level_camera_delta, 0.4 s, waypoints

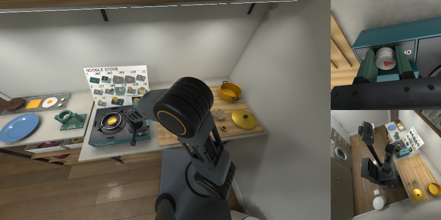R -151 621 270, 0 100 0, -99 0 -16, 35. Base. Camera 715, 0 82 57, 100 0 0

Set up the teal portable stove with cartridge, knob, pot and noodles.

R500500500500501500511 B500500500
